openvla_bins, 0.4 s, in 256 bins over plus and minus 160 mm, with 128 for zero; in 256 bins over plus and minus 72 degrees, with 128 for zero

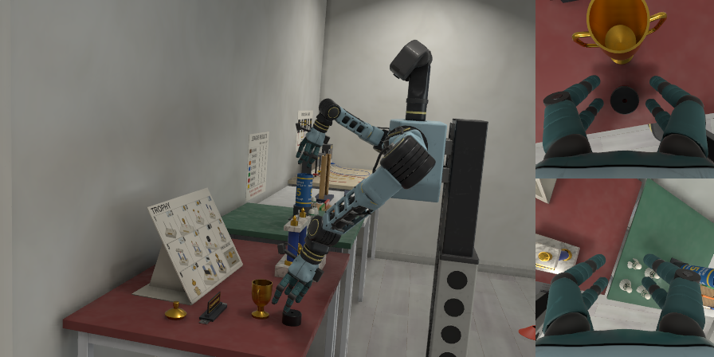R 140 -74 2144, -42 84 33, -7 -39 92, 48, tips 19 -32 131, 19 32 131, -19 33 131, -19 -33 131. L 53 322 1475, -42 86 30, 43 -10 90, 64, tips 18 40 131, 19 -40 131, -19 -39 131, -19 39 131. Base. Camera 587, 6 -99 -14

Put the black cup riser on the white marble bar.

128 128 128 128 128 128 111 128 128 128 128 128 128 128 128 128 128 128 128 127 143 131 128 128 128 147 128 128 128 128 128 128 128 128 128 128 128 128 128 128 128
